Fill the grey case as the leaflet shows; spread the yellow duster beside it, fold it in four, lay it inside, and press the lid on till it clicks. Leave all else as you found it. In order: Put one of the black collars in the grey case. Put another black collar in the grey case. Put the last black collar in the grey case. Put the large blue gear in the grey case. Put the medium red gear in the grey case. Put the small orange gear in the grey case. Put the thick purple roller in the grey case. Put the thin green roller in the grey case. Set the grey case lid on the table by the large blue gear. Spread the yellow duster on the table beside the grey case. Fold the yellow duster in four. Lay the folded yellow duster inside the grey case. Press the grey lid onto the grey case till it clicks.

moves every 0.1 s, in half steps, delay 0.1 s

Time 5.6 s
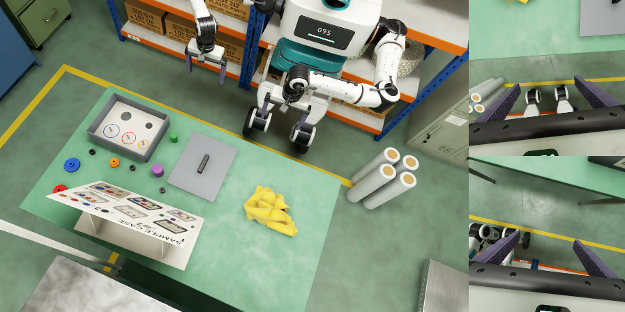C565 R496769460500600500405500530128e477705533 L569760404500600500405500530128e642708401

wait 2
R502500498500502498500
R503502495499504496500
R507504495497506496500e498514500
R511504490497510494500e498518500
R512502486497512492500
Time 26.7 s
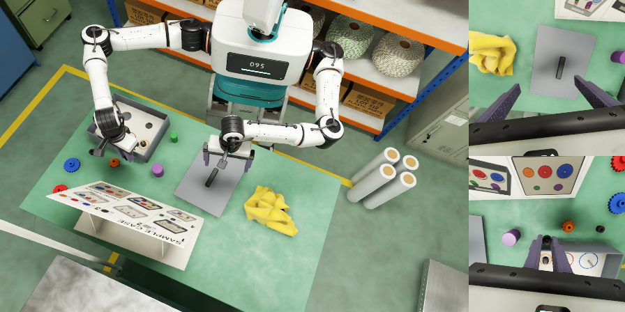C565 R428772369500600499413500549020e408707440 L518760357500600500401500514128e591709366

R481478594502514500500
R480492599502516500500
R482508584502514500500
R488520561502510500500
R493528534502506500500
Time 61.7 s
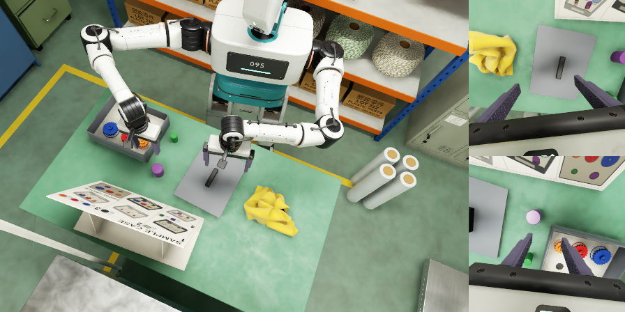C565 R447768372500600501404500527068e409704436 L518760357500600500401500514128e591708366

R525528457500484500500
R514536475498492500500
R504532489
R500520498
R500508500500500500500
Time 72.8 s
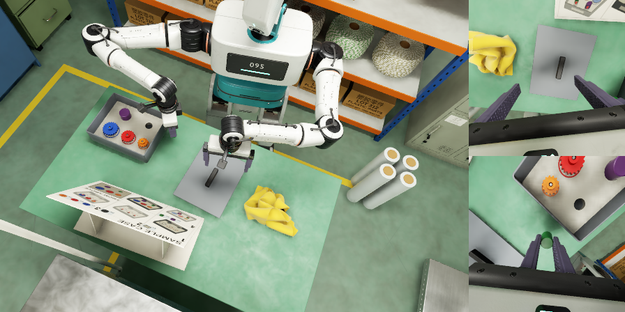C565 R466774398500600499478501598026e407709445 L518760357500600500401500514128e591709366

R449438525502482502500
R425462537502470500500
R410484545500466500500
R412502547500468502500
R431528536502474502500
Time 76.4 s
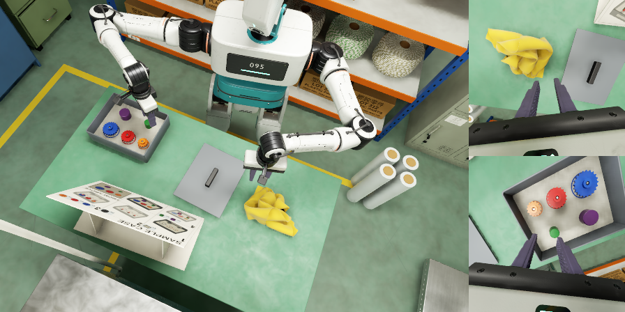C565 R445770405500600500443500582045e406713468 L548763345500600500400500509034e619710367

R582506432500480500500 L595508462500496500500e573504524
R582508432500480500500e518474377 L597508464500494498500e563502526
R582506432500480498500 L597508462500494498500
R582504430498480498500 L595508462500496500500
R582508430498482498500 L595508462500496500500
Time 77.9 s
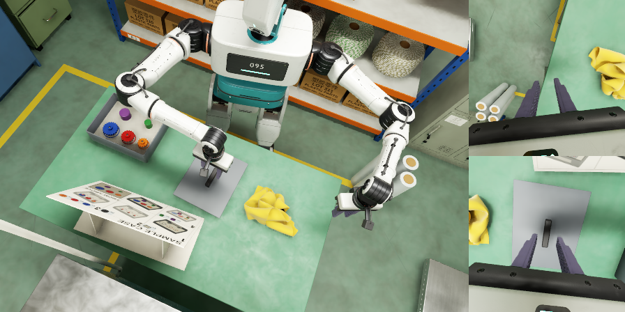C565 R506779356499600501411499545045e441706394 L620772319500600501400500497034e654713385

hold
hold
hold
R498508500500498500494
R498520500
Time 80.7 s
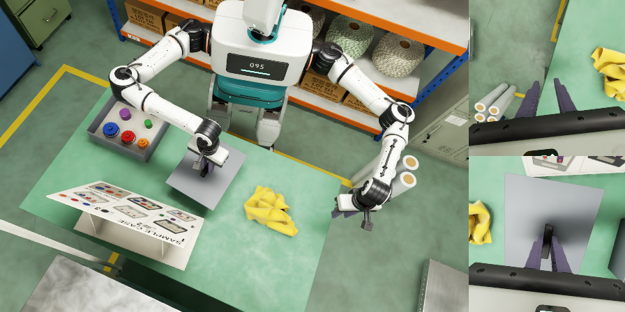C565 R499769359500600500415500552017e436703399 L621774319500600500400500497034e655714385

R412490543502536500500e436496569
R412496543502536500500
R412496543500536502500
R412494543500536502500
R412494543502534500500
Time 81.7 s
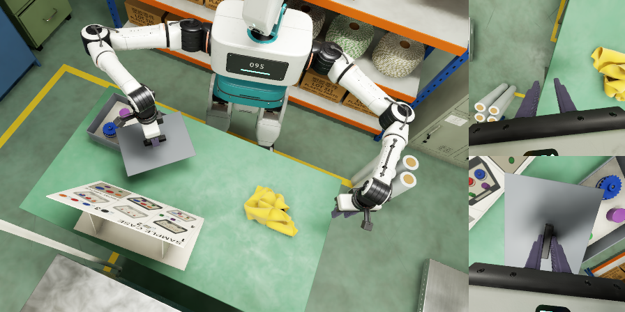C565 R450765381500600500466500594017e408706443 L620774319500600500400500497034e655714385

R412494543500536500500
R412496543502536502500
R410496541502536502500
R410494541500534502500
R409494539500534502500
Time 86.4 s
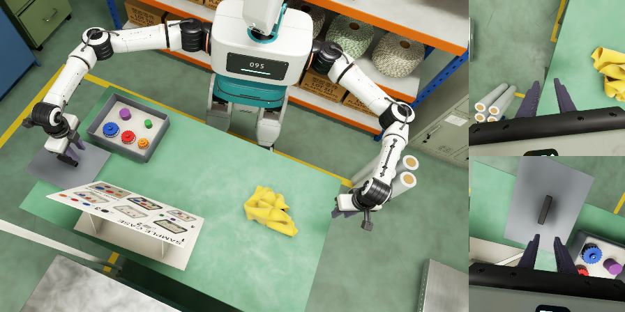C565 R388773369499600500518500598033e407710442 L621774319500600500400500497034e654714385

R604486505502466498500
R604486505502466498500
R604486503501468496500
R606486501501468496500
R604486503500466498500
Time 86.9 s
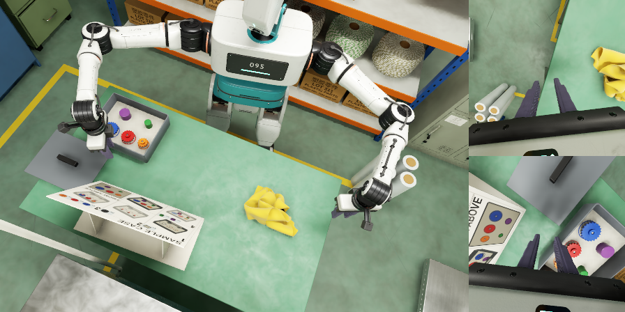C565 R416769371499600500486500599033e407708445 L621774319500600500400500497034e654714385

R604486503500466498500
R604486503502468498500
R602486503502468498500e512486460
R602484503502466498500e513484457
R600484504500468498500e518486450
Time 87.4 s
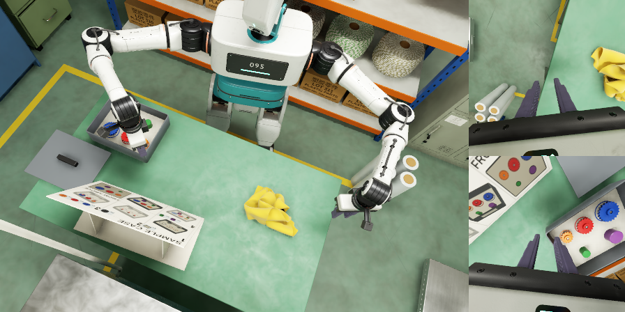C565 R444765372499600500456500590033e409706438 L621774318500600500400500497034e654714385

R592488503500470500500e518486452
R579490501500474498500e521488454
R555492501502482498500e517488467
R531496501502490498500e509494482
R514500500
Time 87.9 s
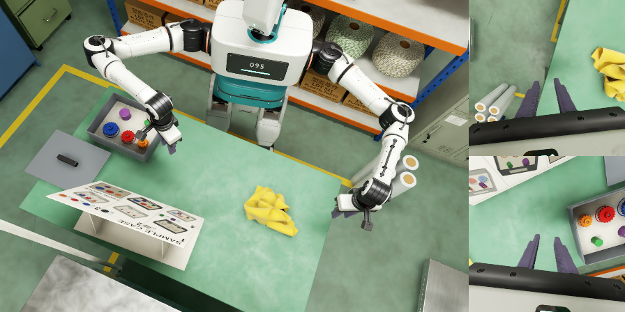C565 R467762373499600500434499576033e414703426 L621774319500600500400500497034e654714385

hold
hold
hold
B500500495
B500500482
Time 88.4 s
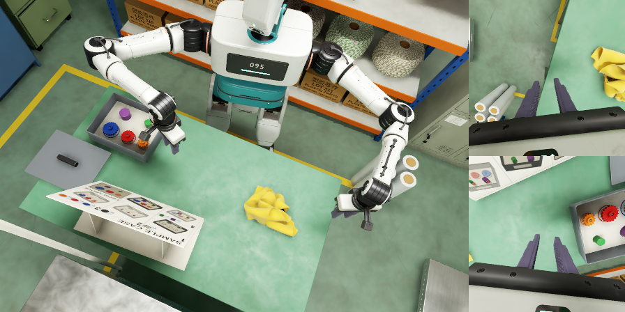C565 R468762373500600500433500575033e415703425 L620774318500600500400500497034e654714385

R498500502 L498500500 B500500464
L496500499 B500500450
B500500443
L498500500 B500500443
B500500451
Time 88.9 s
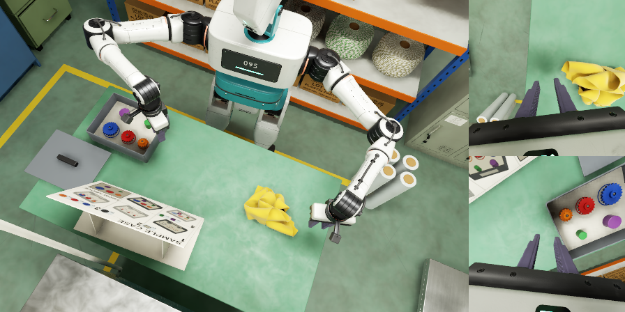C565 R455762387500600500447500585033e410703444 L595774308500600500401500513034e642714370

B500500465
L504500499 B500500483
R502500498 L506500499
hold
hold
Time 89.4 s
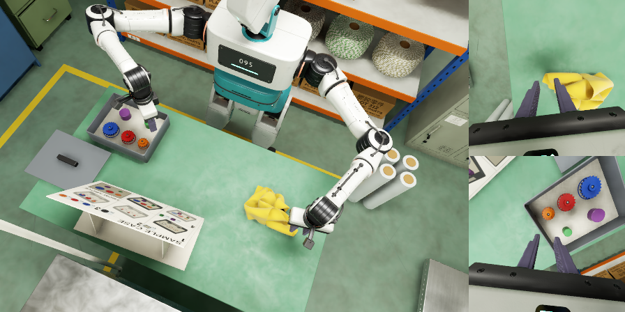C565 R448761395500600500454500589033e409703459 L582774304500600500402500522034e631714360

hold
L503512504
L506528509500502500500
L509552517500504500500
L511570520500506500500
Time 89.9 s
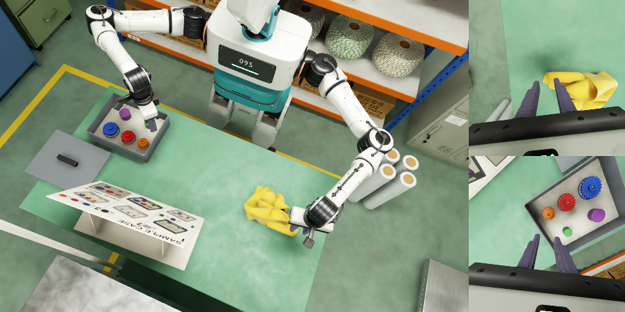C565 R448762395500600500454500589033e409703458 L583778305500600500403500523034e632715361

L509570515
L503558506
L500540502
L500524500
L500512500
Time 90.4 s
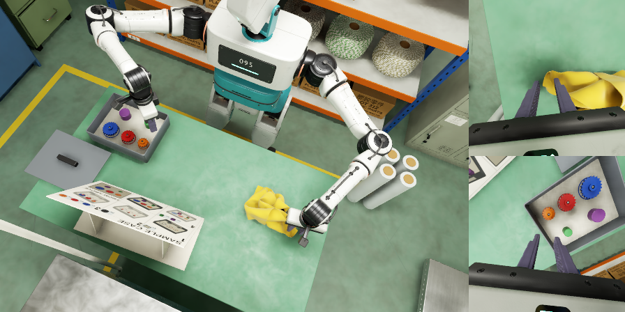C565 R448762395500600500454500589033e409703458 L584793308500600500403500525034e635721363

hold
L502508500
L502508500500500498490
hold
hold
hold
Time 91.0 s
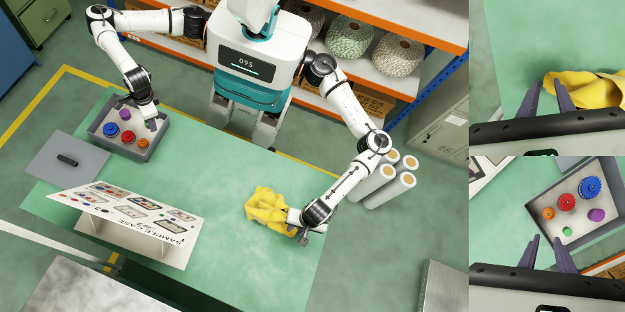C565 R448762395500600500454500589033e409703458 L584793308500600500403500525034e635722363

hold
hold
L504508499500500498490
hold
L504508501500500498497
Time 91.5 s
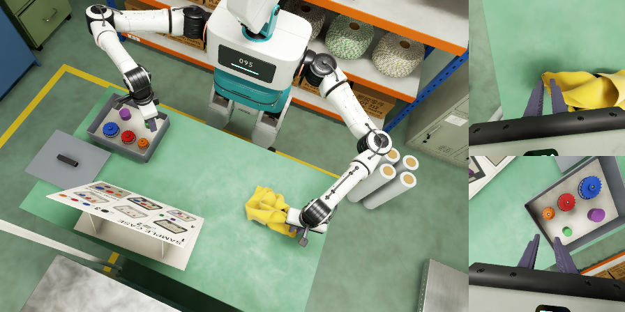C565 R448762395500600500454500589033e409703458 L584793308500600500403500525014e635722363

hold
L504508501502500500494
L504508501502500500494
hold
hold
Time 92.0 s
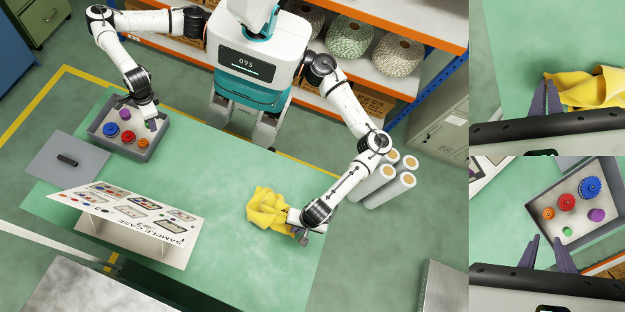C565 R448762395500600500454500589033e409703458 L584793308499600500403499525005e636722363

hold
L504508499500500498490
hold
hold
hold
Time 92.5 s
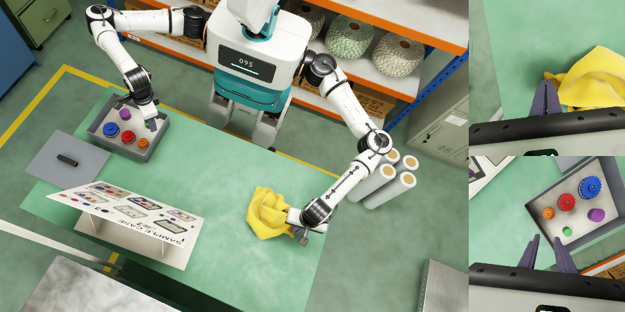C565 R448761395500600500454500589033e409703458 L584793308499600499403500526003e636722363

hold
L500496502
L499478504498498500500
L493446507492498503500
L490420512490500504500e520468509
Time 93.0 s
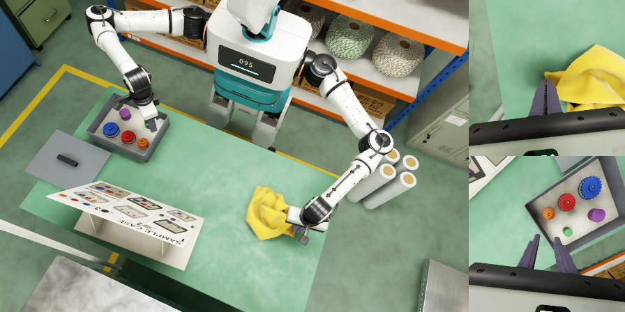C565 R448762395500600500454500589033e409703458 L584790309499600498403500525003e636721363

L487410516490502504500
L483406519489500506500
L477404522489500506500
L473404523488502504500
L466404526487502504500
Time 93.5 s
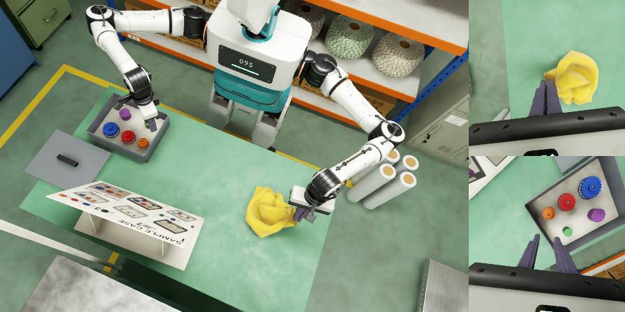C565 R448761395500600500454500589033e409703458 L579764314495599486403498526003e642713366

L461404531487502506500
L457404535487502506500e485464492
L455406536487502504500e478460489
L453408536487502504500e471462486
L453408534487502506500e469462487
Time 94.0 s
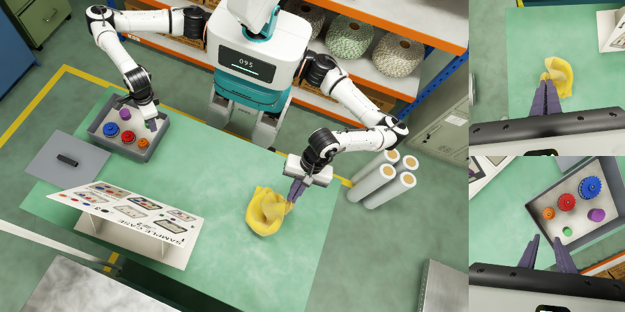C565 R448762395500600500454500589033e409703458 L567738322490596472404498528003e639705365

L453406534487504506500e470448493
R498500500 L453406536485504505500e471438499
L453406536485502505500e473426509
L453406536487502506500e474418516
L453404536487504506500e473418523
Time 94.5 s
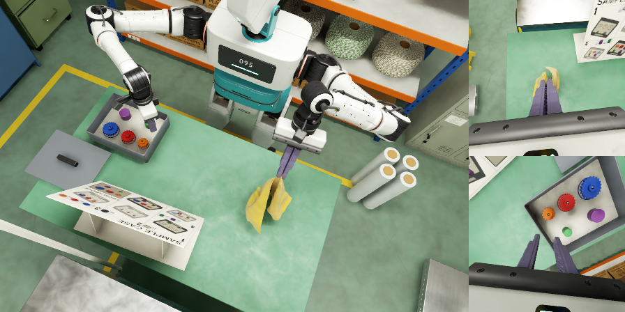C565 R448762395500600500454500589033e409703458 L554712332485590459405498530003e631689364

L453406536485504507500e470424525
L451408536485504507500e466428530
L449410537487504504500e463430533
L447420537487504504500e454438528
R500500500498500500500 L443434536488504502500e454446528
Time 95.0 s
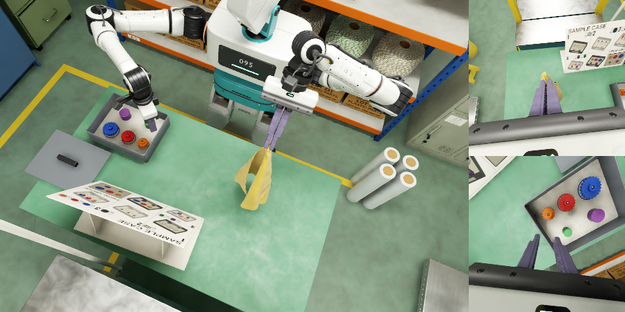C565 R448761395500600500454500589033e409703458 L540686342480583449406498534003e621668371

L447450533492506501500e461450533
L452460528494506501500e464462526
L454468526494506499500e461472519
L450474527494506499500
R498500500 L448476529494506499500
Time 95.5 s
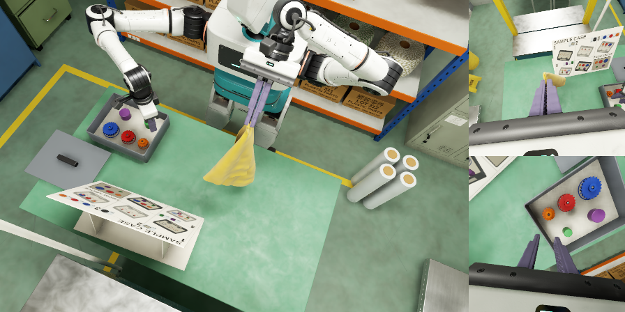C565 R448761395500600500454500589033e409703459 L526674350477580444408501538003e609655378

L448480529495506497500
L448482529495506497500
L448484527496506499500
L457486523496506499500
L470490515
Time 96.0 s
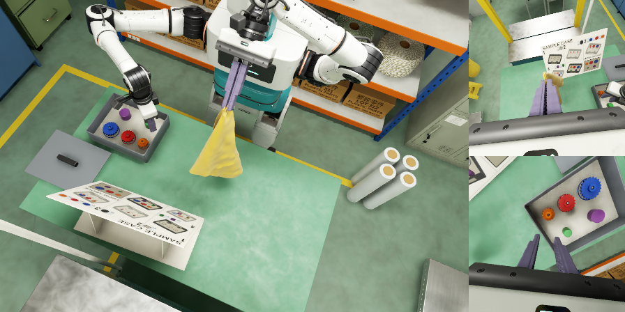C565 R448761395500600500454500589033e409703459 L512669358477578442410505543003e595650383

L485494507498502500500
L496498503500502500500
hold
hold
hold
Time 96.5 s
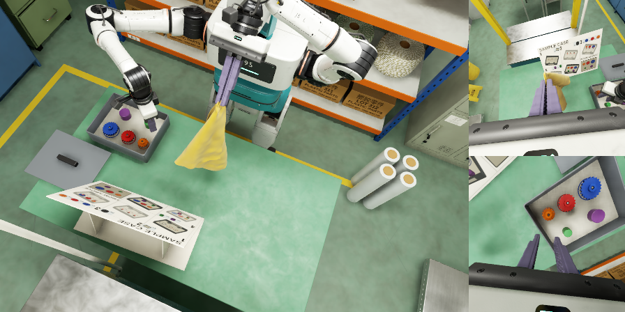C565 R448761395500600500454500589033e409703459 L509668359476578442411505544003e591649385

hold
hold
hold
hold
hold
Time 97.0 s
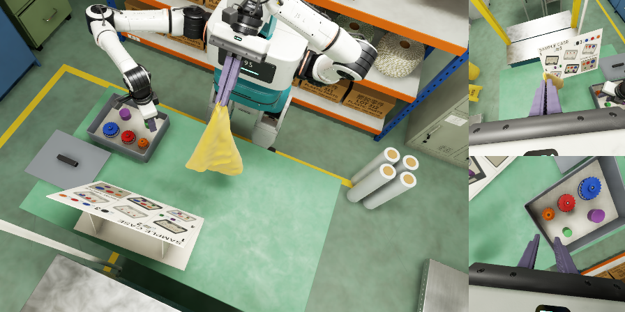C565 R448761395500600500454500589033e409703459 L509668359476578442411506544003e591649384

hold
hold
hold
hold
hold
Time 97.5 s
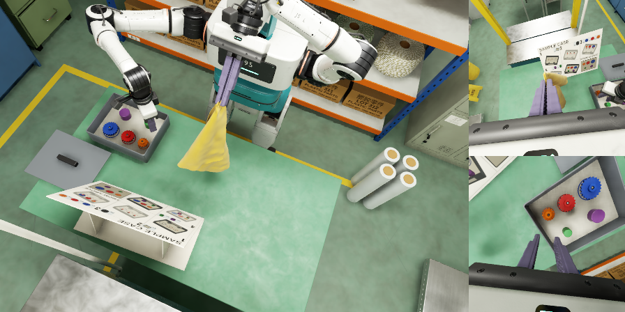C565 R448761395500600500454500589033e409703459 L509668359476578442411505544003e591649384

hold
hold
hold
hold
hold
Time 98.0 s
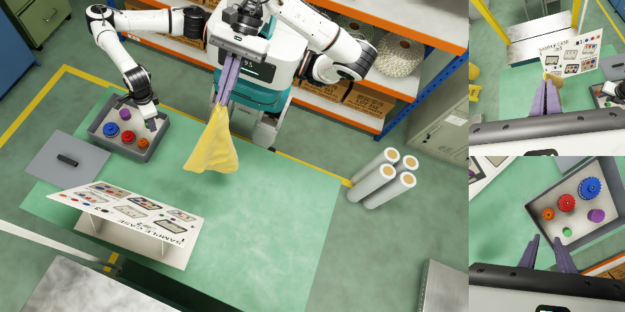C565 R448761395500600500454500589033e409703459 L509668359476578442411505544003e591649384

hold
hold
hold
hold
hold
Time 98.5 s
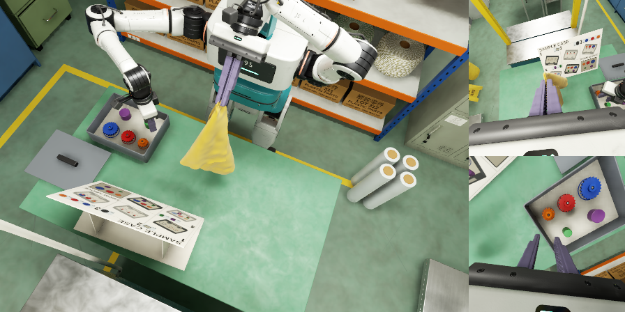C565 R448761395500600500454500589033e409703459 L509668359476578442411506544003e591649384

hold
hold
hold
hold
hold
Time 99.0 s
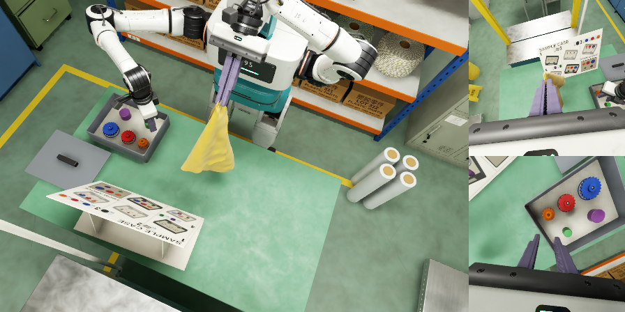C565 R448761395500600500454500589033e409703459 L509668359476578442411506544003e591649384

hold
hold
hold
hold
hold
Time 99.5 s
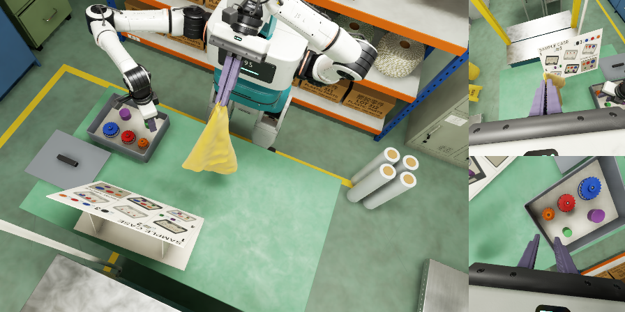C565 R448761395500600500454500589033e409703459 L509668359476578442411506544003e591649384

hold
hold
hold
hold
hold
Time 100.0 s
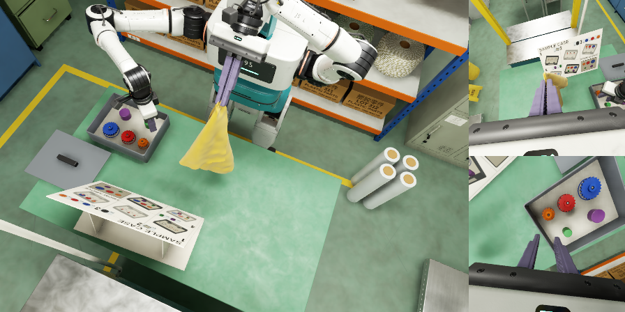C565 R448761395500600500454500589033e409703459 L509668359476578442411506544003e591649384

hold
hold
hold
hold
hold
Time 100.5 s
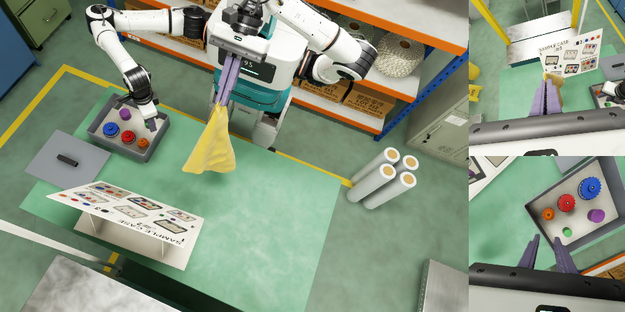C565 R448761395500600500454500589033e409703459 L509668359476578442411506544003e591649384

hold
hold
hold
hold
hold
